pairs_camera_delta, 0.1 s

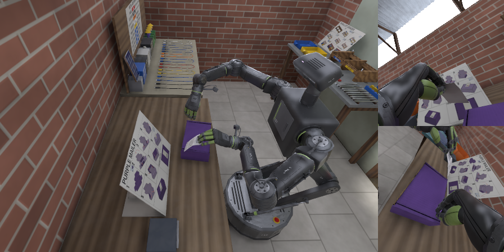R 27 -54 1204, -12 73 67, -25 64 -73, 0, tips 15 43 124, 22 53 125, 4 50 125, -12 51 122, -27 53 109. L 58 61 989, -92 22 33, 39 58 72, 0, tips 15 -43 123, 21 -52 126, 4 -57 125, -12 -56 121, -27 -51 109. Base. Camera 905, 4 -73 -68

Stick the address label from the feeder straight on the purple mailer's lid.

R: position x=+0 y=+0 z=+0 thumb thumb_x=+1 thumb_y=+4 thumb_z=-1 index index_x=+0 index_y=-2 index_z=-1 middle middle_x=+0 middle_y=-1 middle_z=+0 ring ring_x=+0 ring_y=+0 ring_z=+0 little little_x=+0 little_y=+0 little_z=+0 | L: position x=+7 y=-35 z=+37 rotation rx=-0.1 ry=+0.8 rz=+0.6 grip=+1 thumb thumb_x=+2 thumb_y=-8 thumb_z=-3 index index_x=-1 index_y=+10 index_z=-4 middle middle_x=+1 middle_y=+3 middle_z=-2 ring ring_x=+0 ring_y=+0 ring_z=+0 little little_x=+0 little_y=+0 little_z=+0 | base forward=+0 left=+0 turn_left=+0.0
